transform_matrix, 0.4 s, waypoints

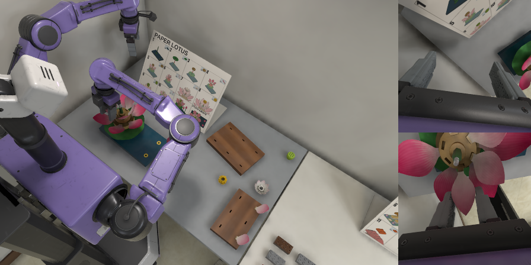R 318 137 203, -16 2 -99, -3 -100 -1, 37. L 620 276 258, 0 0 -100, -80 -59 0, 94. Base. Camera -4 -458 1085, 46 26 -85, 59 -80 7
right matrix: 0.987 -0.029 -0.159 0.318 -0.027 -1.000 0.015 0.137 -0.159 -0.011 -0.987 0.203; gripper: 0.037
left matrix: 0.594 -0.804 -0.005 0.620 -0.804 -0.594 0.000 0.276 -0.003 0.004 -1.000 0.258; gripper: 0.094
base: 0.000 0.000 0.000

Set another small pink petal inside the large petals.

right matrix: 0.986 -0.030 -0.165 0.319 -0.029 -1.000 0.010 0.136 -0.166 -0.005 -0.986 0.187
left matrix: 0.590 -0.807 -0.003 0.619 -0.807 -0.590 0.003 0.275 -0.004 0.000 -1.000 0.259
base: 0.000 0.000 -0.001
